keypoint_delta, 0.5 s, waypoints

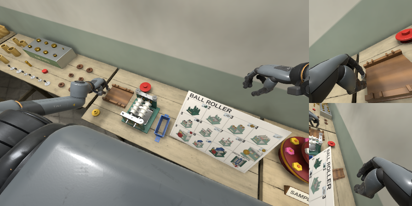R 375 399 292, 1 100 0, -29 0 96, 21, tips 17 28 123, 25 66 125, 6 65 125, -13 40 67. L -323 680 487, 6 99 11, -11 11 -99, 7, tips 17 -30 124, 25 -63 125, 6 -44 75, -13 -40 67. Base. Head 22 60. Camera 1548, 0 87 50, 100 0 0

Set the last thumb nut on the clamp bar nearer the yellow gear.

R500500500501500496499500505t500500500i500500500m500500500r500500500 L473520558528492446545498467t500509500i500491500m500500500r500500500 B500500500
